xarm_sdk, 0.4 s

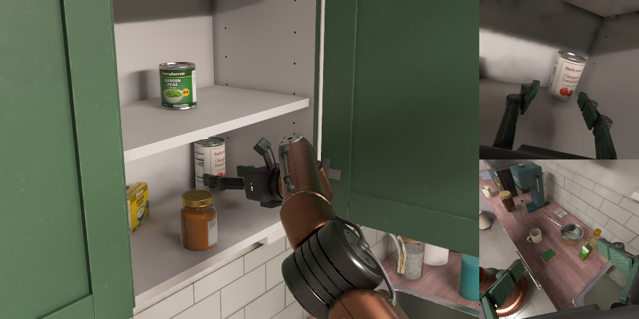R 528 -340 1392, 37 69 -63, 93 -28 24, 138. L 867 66 1596, 98 1 -17, 1 -100 0, 81. Camera -162 792 2026, 77 -57 -30, -60 -80 -2
right.set_servo_cartesian([527.6, -339.6, 1392.5, 158.9, -47.8, 89.4])
right.set_gripper_position(850)
left.set_servo_cartesian([867.1, 66.5, 1595.6, -179.4, -80.0, -0.1])
left.set_gripper_position(497)

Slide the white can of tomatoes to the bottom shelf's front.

right.set_servo_cartesian([527.1, -339.6, 1392.6, 159.0, -47.8, 89.4])
left.set_servo_cartesian([881.4, 62.8, 1597.3, -178.6, -81.1, -3.0])
